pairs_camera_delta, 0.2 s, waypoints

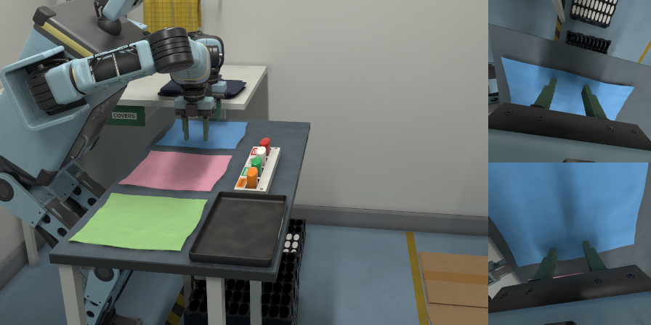R -147 -80 1824, 2 92 38, 99 5 -16, 49. L -116 -153 2006, 1 92 39, 99 6 -15, 49. Base. Camera 642, -2 -93 -38

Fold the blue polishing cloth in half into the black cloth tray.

R: position x=+0 y=+6 z=+3 rotation rx=+0.1 ry=+0.0 rz=-0.1 | L: position x=-1 y=+7 z=+2 rotation rx=-0.1 ry=+0.2 rz=-0.5 | base forward=+0 left=+0 turn_left=+0.0
